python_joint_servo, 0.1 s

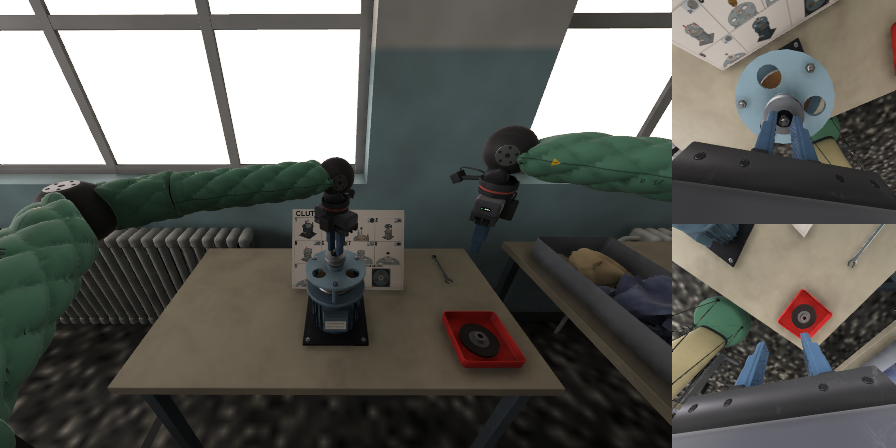R joints 116 65 -107 122 -78 90 6, 634 -329 372, 0 0 -100, 77 -64 0, 46. L joints 92 30 -89 106 92 -92 -145, 722 -1 289, 0 0 -100, -66 -75 -1, 20. Torso joints 681. Base. Head 0 30. Camera 154 -3 704, 86 0 -51, 0 -100 0
right.servo_j([2.026, 1.132, -1.863, 2.130, -1.353, 1.572, 0.097])
right.gripper.move(0.046)
left.servo_j([1.604, 0.518, -1.547, 1.853, 1.597, -1.601, -2.523])
left.gripper.move(0.020)
torso.move(0.681)
base.move(0.000, 0.000, 0.000)
head.move(0.001, 0.525)

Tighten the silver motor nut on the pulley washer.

right.servo_j([2.024, 1.133, -1.864, 2.131, -1.356, 1.570, 0.098])
left.servo_j([1.608, 0.517, -1.554, 1.854, 1.600, -1.597, -2.312])
left.gripper.move(0.027)
torso.move(0.683)
head.move(-0.002, 0.526)
